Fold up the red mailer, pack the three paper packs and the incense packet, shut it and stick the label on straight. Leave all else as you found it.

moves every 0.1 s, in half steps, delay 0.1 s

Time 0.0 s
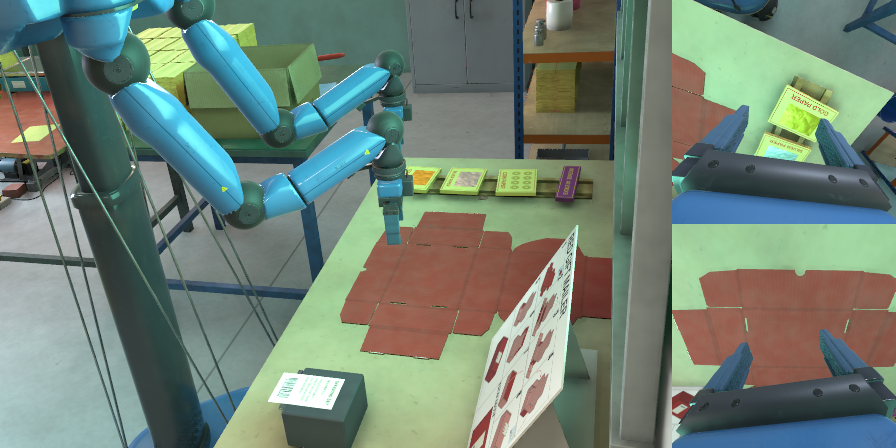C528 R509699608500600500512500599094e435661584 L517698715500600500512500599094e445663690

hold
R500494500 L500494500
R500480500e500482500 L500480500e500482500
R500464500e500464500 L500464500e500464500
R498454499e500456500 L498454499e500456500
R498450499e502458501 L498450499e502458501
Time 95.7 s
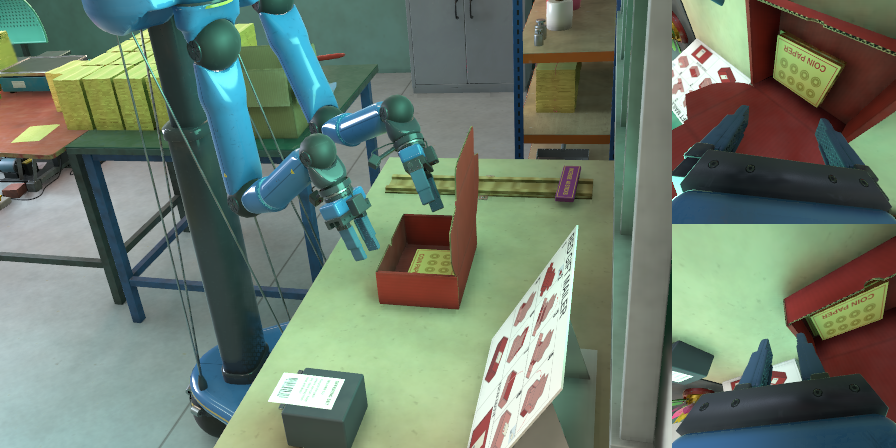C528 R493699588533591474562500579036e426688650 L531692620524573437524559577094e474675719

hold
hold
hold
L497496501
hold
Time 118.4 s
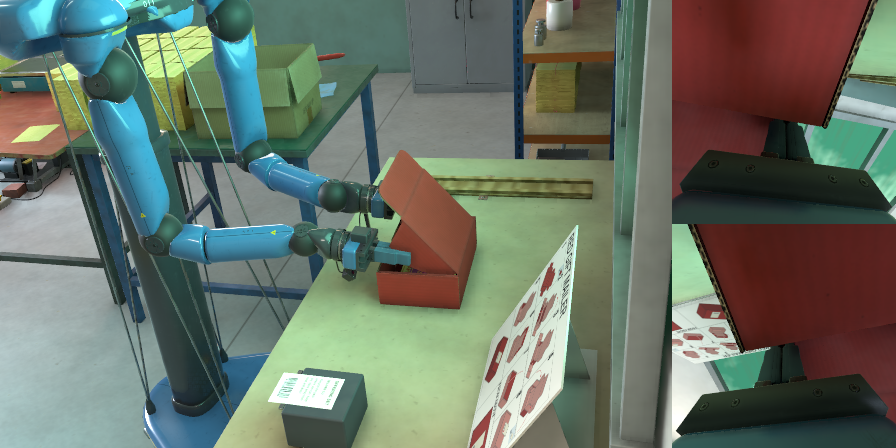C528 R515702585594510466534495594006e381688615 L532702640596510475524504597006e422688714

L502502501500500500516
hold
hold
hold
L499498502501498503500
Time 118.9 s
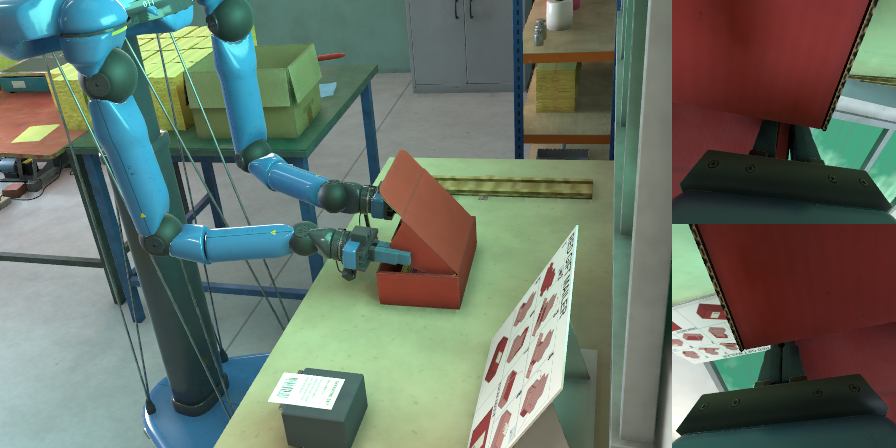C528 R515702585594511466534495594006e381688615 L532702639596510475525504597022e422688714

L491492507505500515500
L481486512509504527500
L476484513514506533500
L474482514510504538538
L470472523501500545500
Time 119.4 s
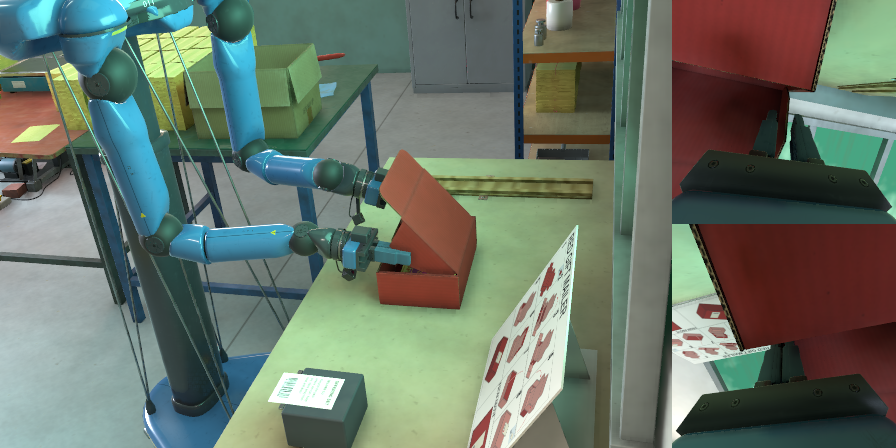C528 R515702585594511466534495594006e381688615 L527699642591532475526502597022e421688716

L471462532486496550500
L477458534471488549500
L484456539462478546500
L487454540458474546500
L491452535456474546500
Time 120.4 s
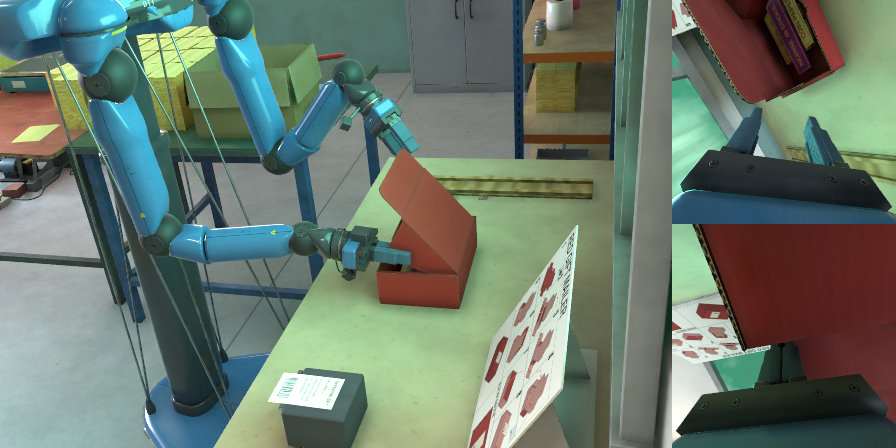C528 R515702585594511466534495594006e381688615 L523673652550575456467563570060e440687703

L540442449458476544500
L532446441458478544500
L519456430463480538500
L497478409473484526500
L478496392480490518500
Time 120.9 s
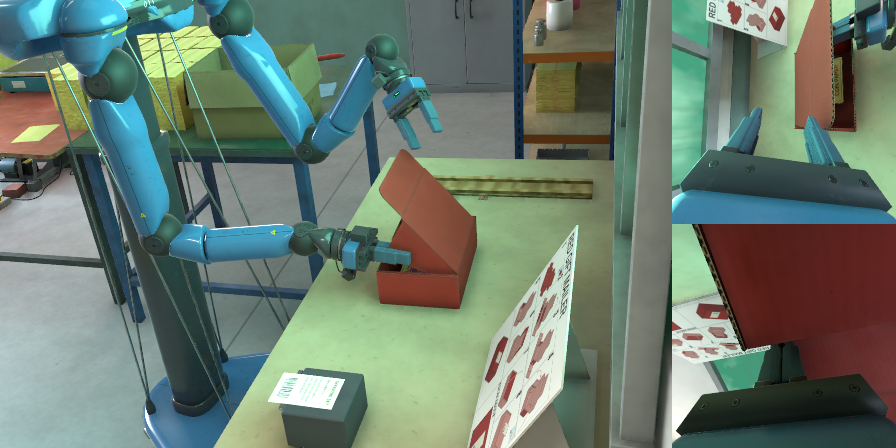C528 R515702585594511466534495594006e381688615 L531660634532571437430562535060e464678694

L466504388484492513500
L463510408488492510500
L458516459
L454526503
L458534515
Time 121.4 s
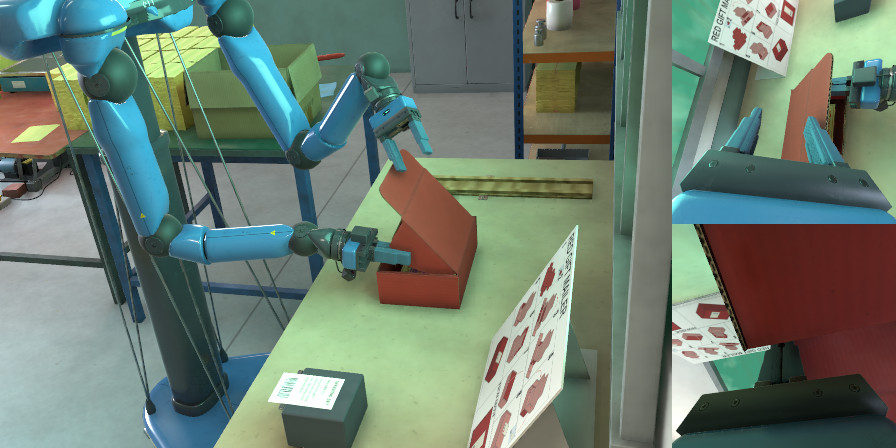C528 R515702585594511467534495594006e381688615 L521662613528567432422557524060e459678687

L468542512
L478552507
L490558503
L503558499
L512554496
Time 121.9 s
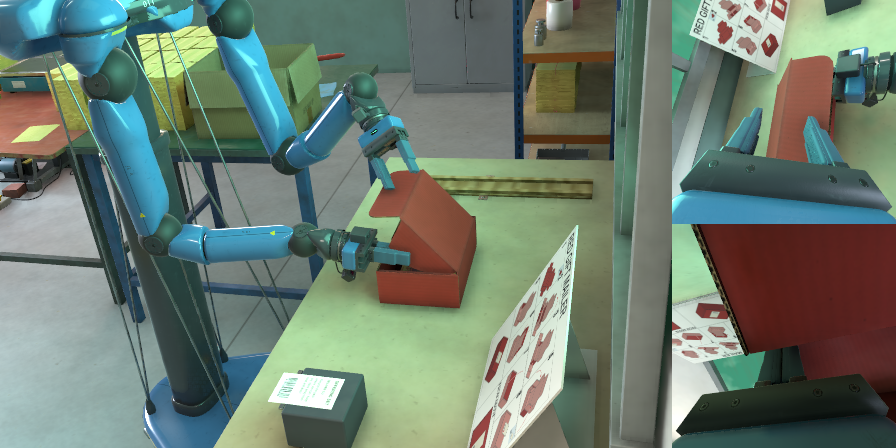C528 R515702585594510467534495594006e381688615 L515674616529567431422558523060e448684693

L521548495
L525548494503500503500
L520556497505500510500
L513550498505500515486
L509522499506500517500
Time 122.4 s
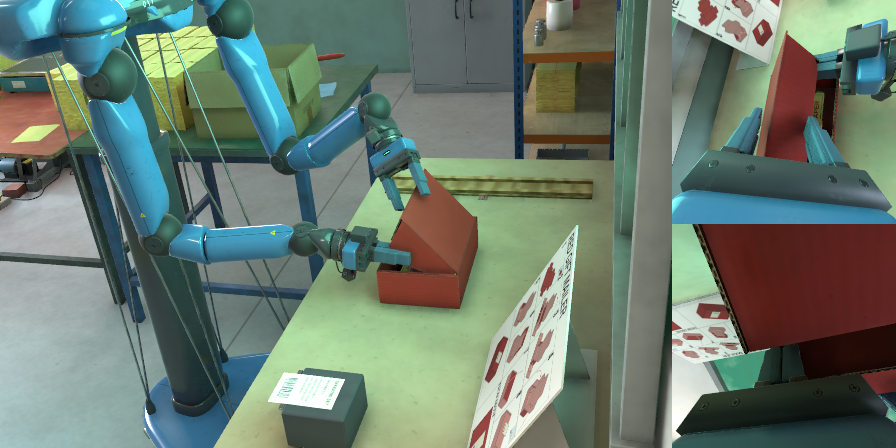C528 R515702585593511466534495594006e381688615 L520687614525569432419553525060e448684695

L504502501508500520500
L504496501508500520500
L504494501505500517500
L499500502503500510500
hold
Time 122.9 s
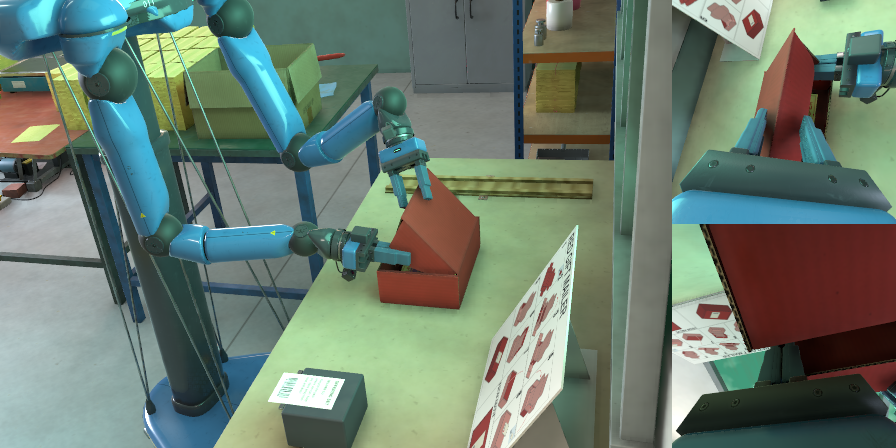C528 R515702585594511467534495594006e381688615 L521686614513575436412538527047e455681691

L497502501
hold
hold
hold
R500498500500500500514
hold
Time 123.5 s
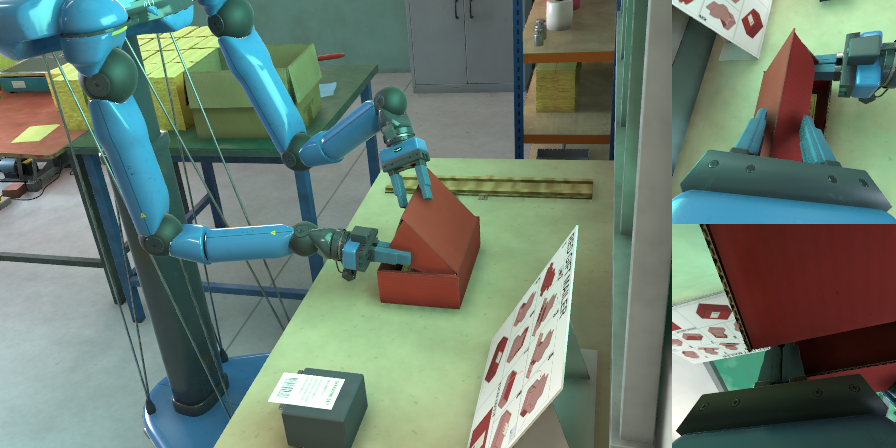C528 R515702585594511467534495594006e381688615 L521686614513576436411538527047e456681691

R500498500
hold
R490502503499500502500
R469506508495498507500
R448508513495496509500
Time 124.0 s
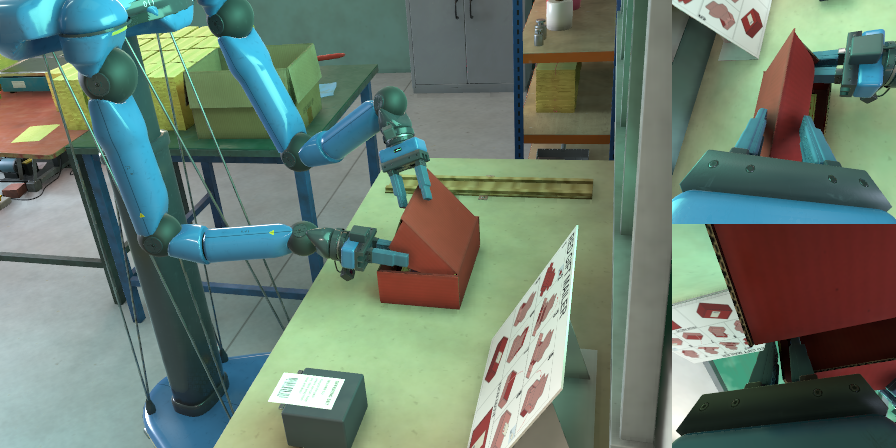C528 R513702586594511467534496594020e380688615 L521686614513576436411538527047e455681691

R432502516496498505500
R429496508506502500514 L497504501501502498495
R442488485529508496500 L491514507498504493500
R458480463547514494500 L485524512496506488492
R466476453556518493500 L483530511495504485500
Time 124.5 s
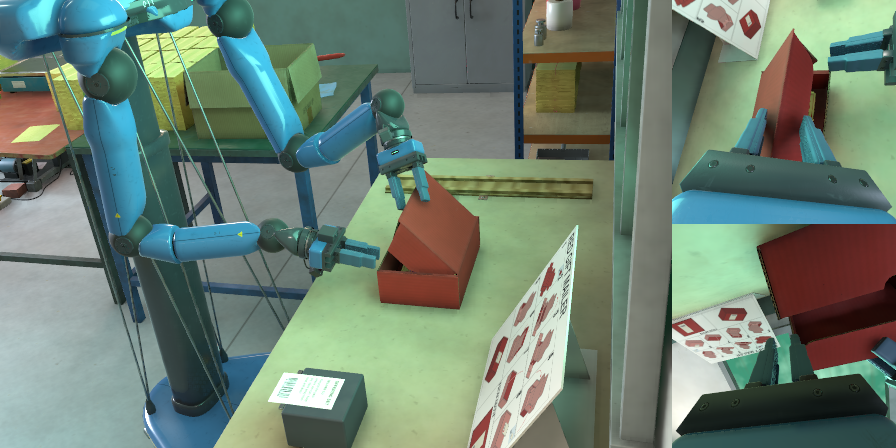C528 R496701585593517466536485592024e364688617 L519688615514574435414542528047e454682692

R467478445556520493500 L482534508495500485500
R460482434556520493500 L482536508497500486500
R453490425554518492500 L485536507498500489500
R444502416547514494500 L487532506
R438512407540512495500 L490528505505500510500
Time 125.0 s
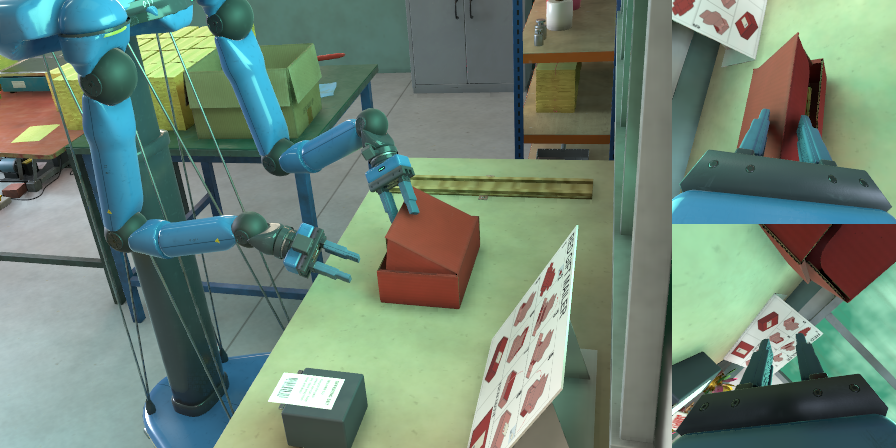C528 R484696568588530463547439564034e360687621 L514697617522569431420553527041e442686699

R436516406536512494500 L492524505511500529500
R436516406536512494500 L492522504516498544510
R436516406536514494500 L490526505519498554500
R438516407537514497500 L488526504519500554514
R436516406537512497500 L490522503516502549500
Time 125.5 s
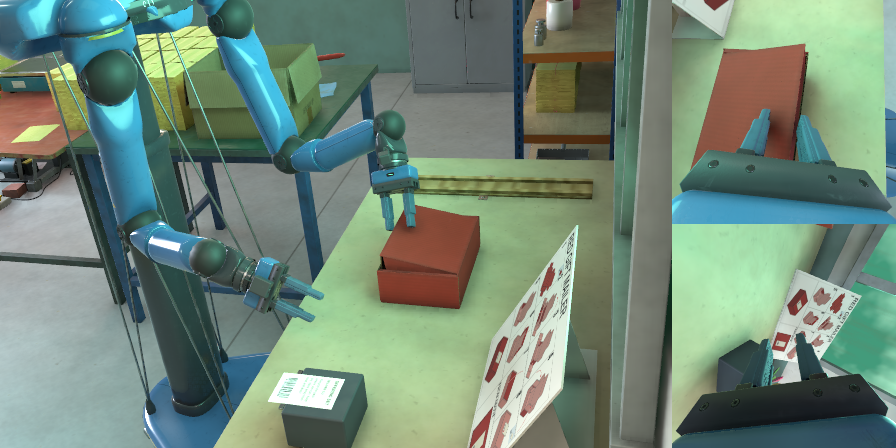C528 R466700542586538465549419533034e366687626 L511704618496580441407519531039e449684695

R434516406536512496500 L495520502513500539500
R434516406537512497500 L497520501509500527500
R436516406537512497500 L500518500505500515500
R436516406537514497500
R446512421531512496500 L500496500
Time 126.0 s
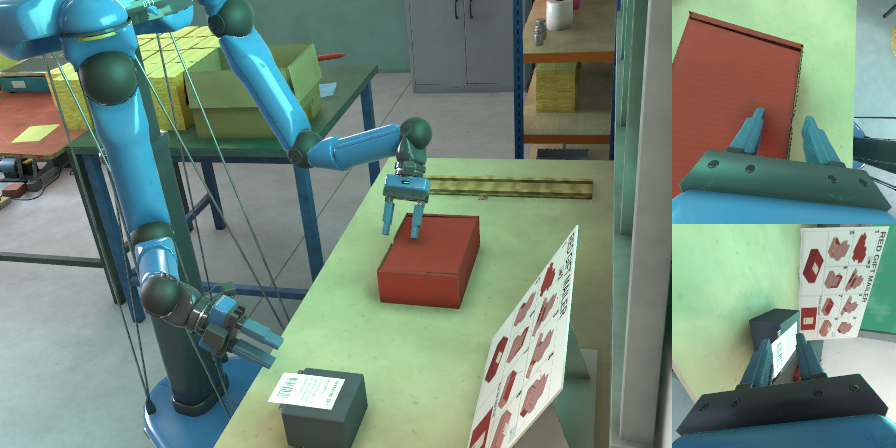C528 R448704516585545471546411497034e377688612 L510708618474581448406490532054e460679690

R473506458515506499500 L500468500502500501500
L500452500
R501498503 L499470502
R499498502500500500500 L499492502
hold
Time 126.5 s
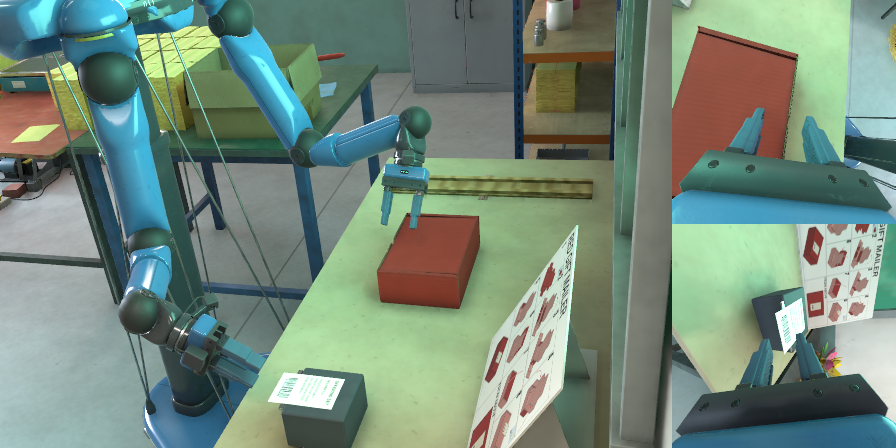C528 R442706508584547473545412486034e378688602 L510702619474582448406490532054e461678689

hold
hold
hold
R502500501 L502498501
hold
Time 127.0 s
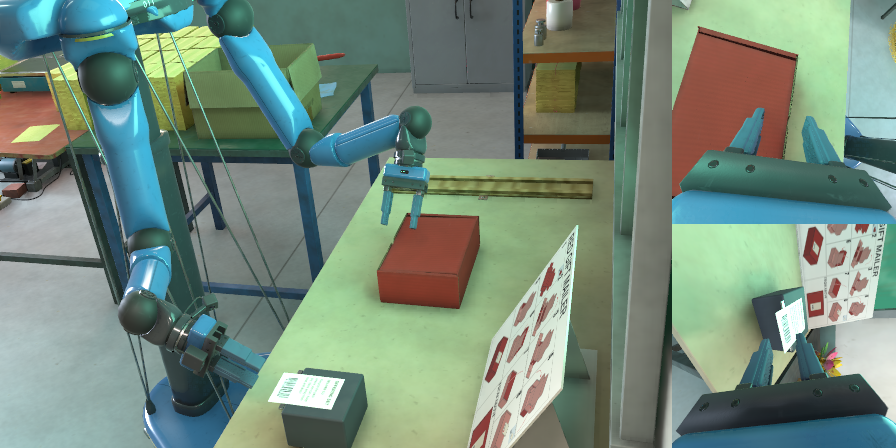C528 R442706508584547473545412485034e378688602 L510702618474582448406490532054e461678689

hold
hold
R517506494
R535514487
R535512487
R527506491
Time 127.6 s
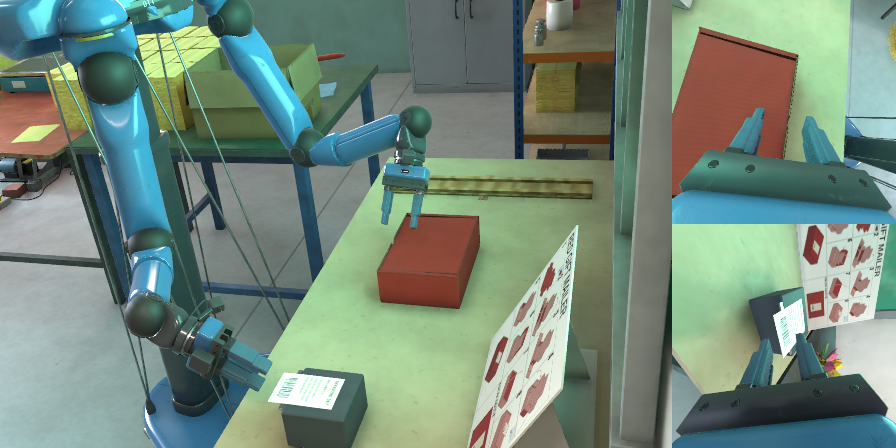C528 R446707507584547473545412485034e379687600 L511701618474581448406490532054e461678689

R524502494
R521502495
R512502496
hold
hold
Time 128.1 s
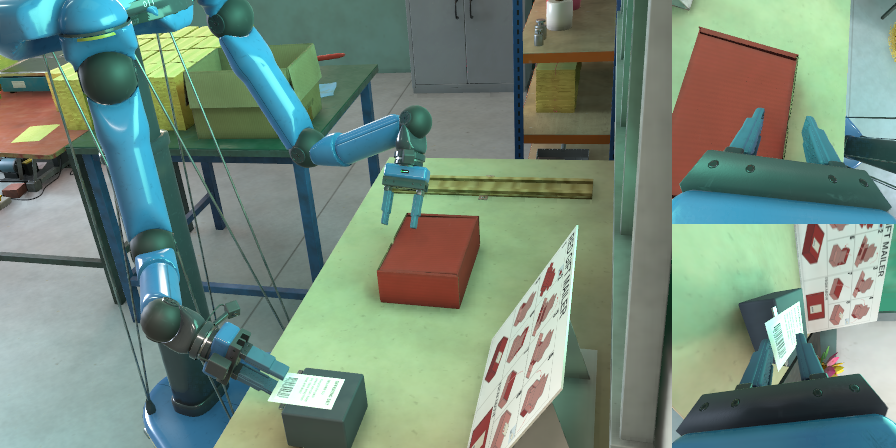C528 R452709505584547473545412485034e381687597 L511701618474581448406490532054e461678689

R498498499500500500466
hold
hold
hold
hold
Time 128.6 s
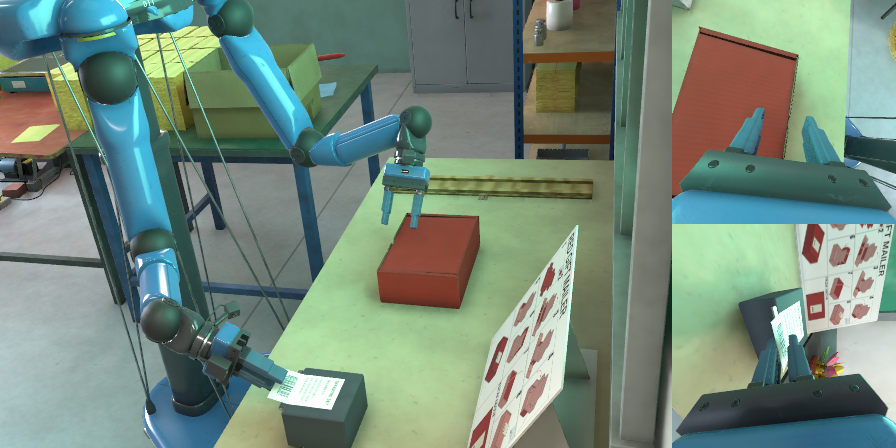C528 R452709504584547473545412485008e381687597 L511702618474581448406490532054e461678689

hold
R499498502
R497482501
R495462502
R488446504
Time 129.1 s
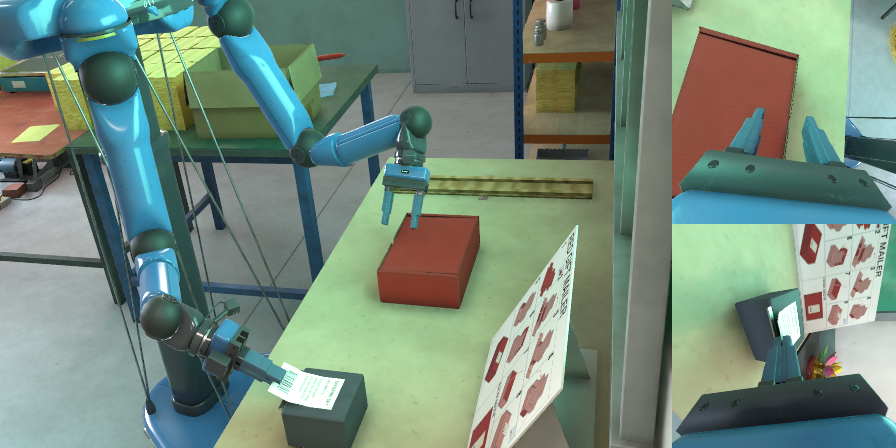C528 R452706504584547473545412485000e381687597 L511702618474582448406490532054e461678689

R485434505
R485428505
R485432505
R490460503
R497488501
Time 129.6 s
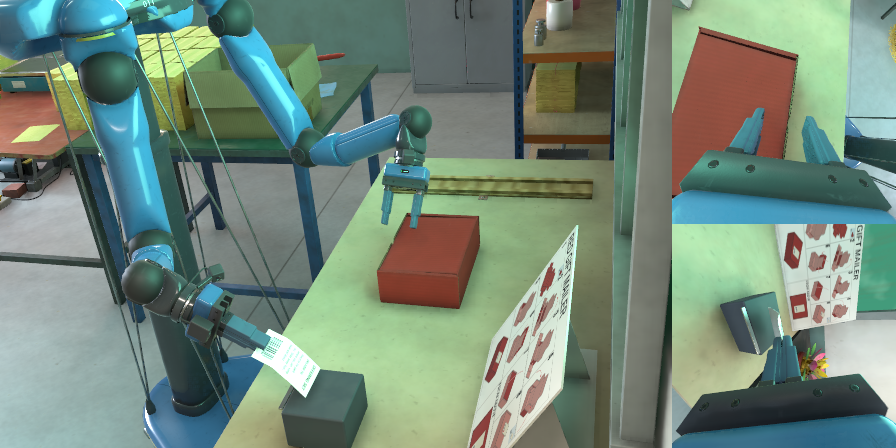C528 R448688506584547473545412485000e380686595 L511701618474581448406490532054e461678689

hold
hold
R529500543 L535488510498500493470
R556500584 L572478520497500486500
R566500599 L585482523496498488500
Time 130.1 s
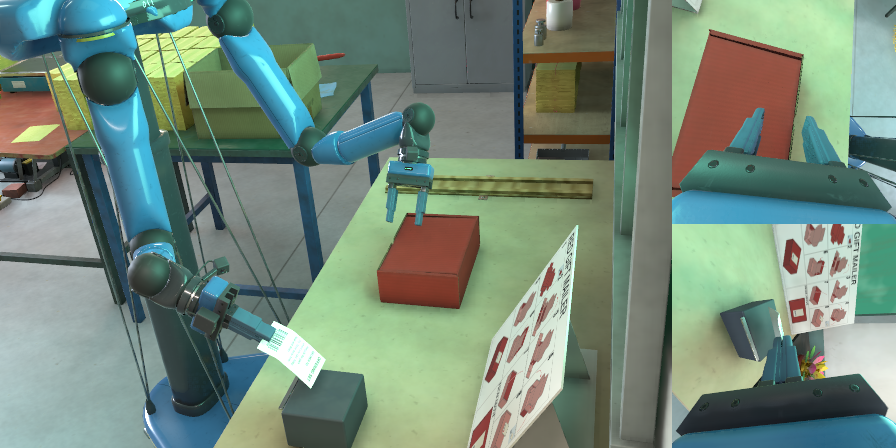C528 R452688512584547473545412485000e380687598 L516700620477582448405494532054e463677689

R566500599 L586492521495498490500
R566502599 L586502516
R563502595 L577508511
R563502595 L545506506
R564502598
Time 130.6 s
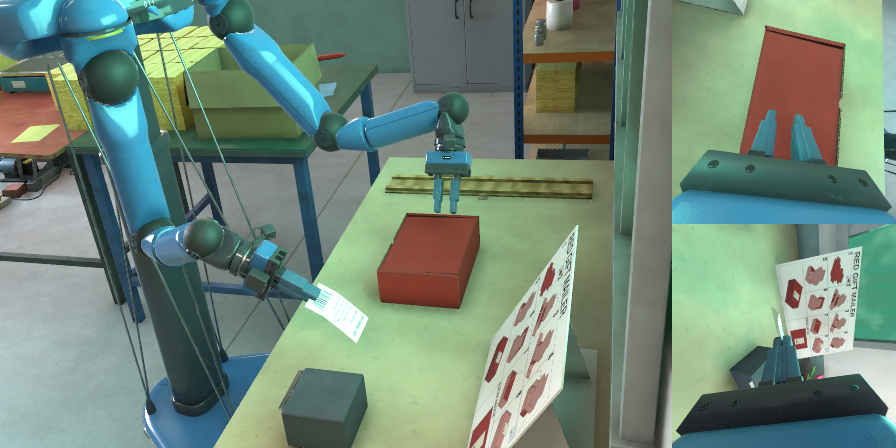C528 R471689539584547472545412485000e377689614 L538699624482582445405500532024e477668688

R562500597 L500498500
R562500597
R564500598500500500500
R565500596
R565502596
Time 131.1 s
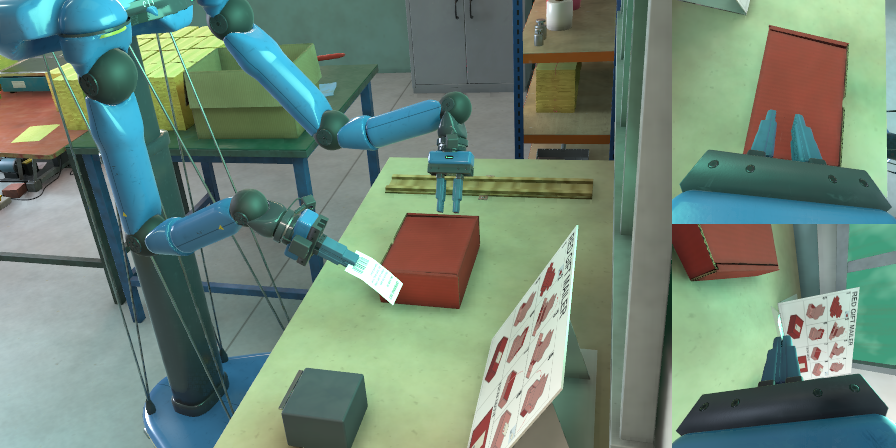C528 R489689566584547472545412485000e373688617 L539699624482582446405500532024e478668688

R565502596
R565500596
R564502598
R564502598
R565500596
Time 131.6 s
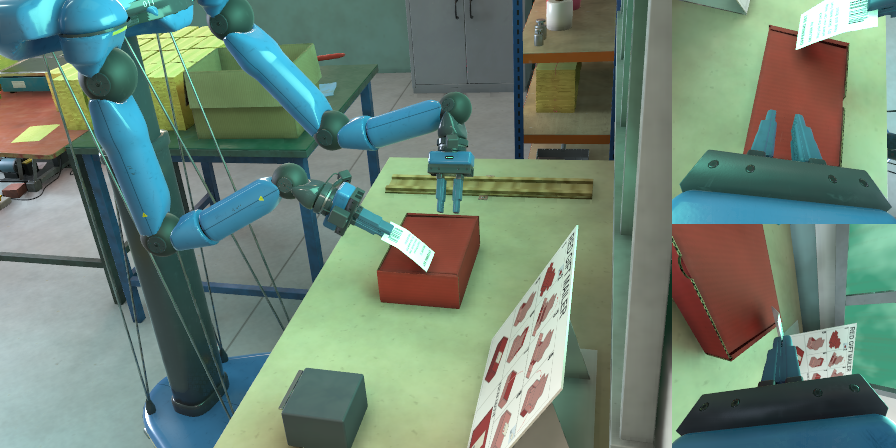C528 R508690593584547472545412485000e382688615 L539699624482582446405500531024e478668688

R565500596
R559502590
R535500555
R510498519
hold
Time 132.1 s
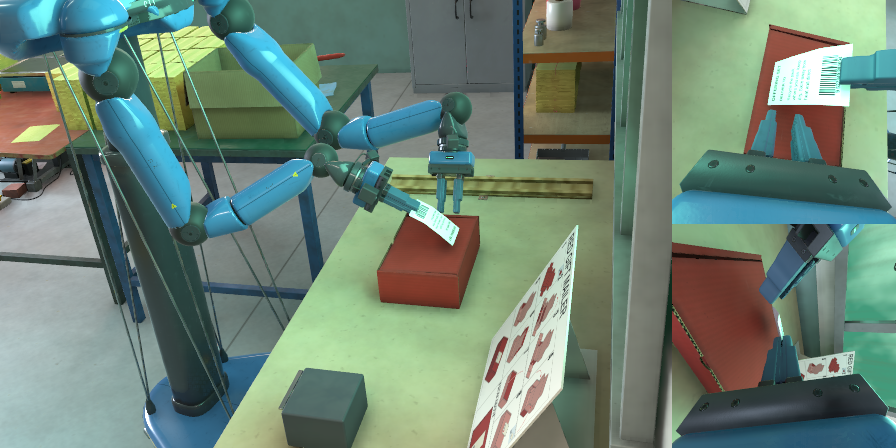C528 R522690614584547472545412485000e397686619 L539700624482582446405500531024e478668688

hold
hold
hold
R500520500
R498538499 L498500495
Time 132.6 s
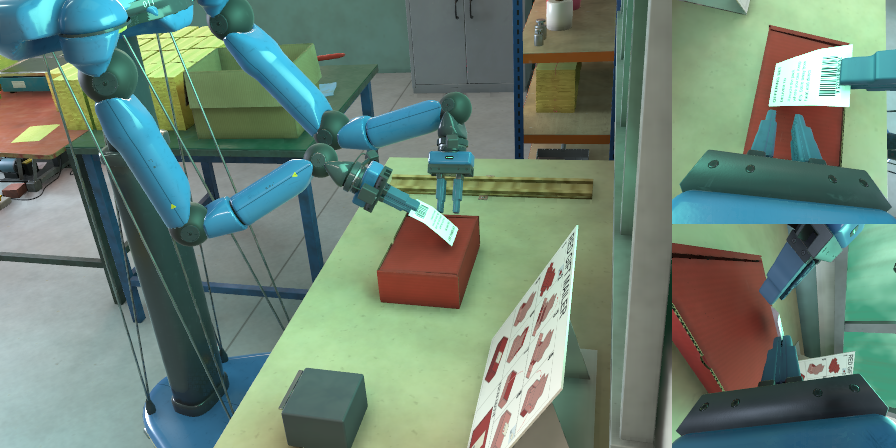C528 R522690614584547472545412485000e397686619 L539699624482582446405500531024e478668688

R493538502 L490502469
R486530503 L481504442
R482532504 L478508432
R483534505 L478512439
R485538505 L485520458
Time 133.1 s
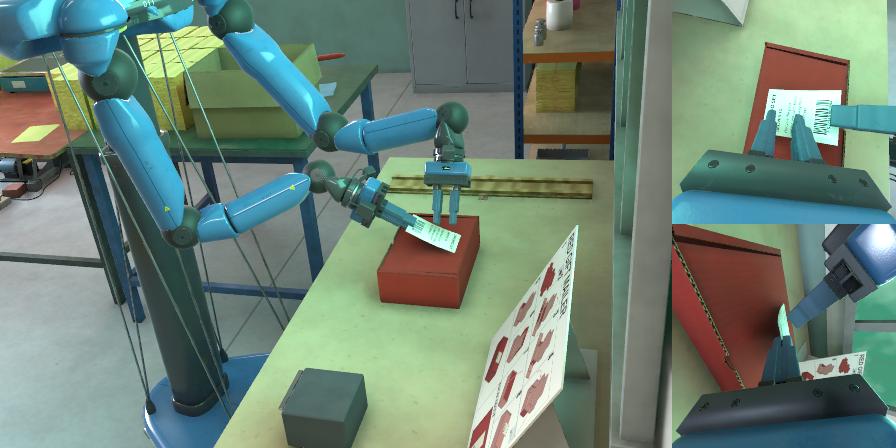C528 R519700615584547472545412485000e393687618 L535701612482582446405500532024e477667683

R490536505 L493528478
R495522502 L496532492
R499506502500500500518 L500532500
R499498502 L500520500
R497494503
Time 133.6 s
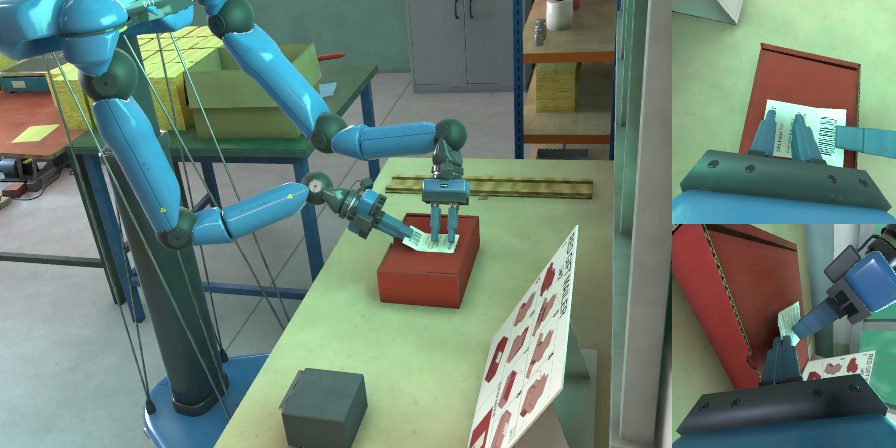C528 R517707615584547472545412485000e389687618 L533708607482582445405500532025e476666680

R481496506
R466498511 L502508501
R461498513
R457498514 L499504502
R444490518 L487484506
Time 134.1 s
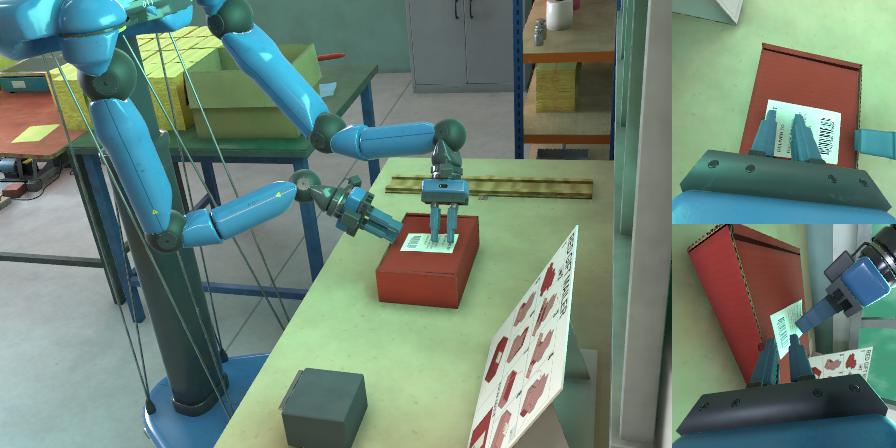C528 R509705618584547472545412485018e384688617 L533708607482582445405501532024e476666681

R437480520 L471464511
R458484515 L451466516
R485494505 L439484520
L450506516
L471522509
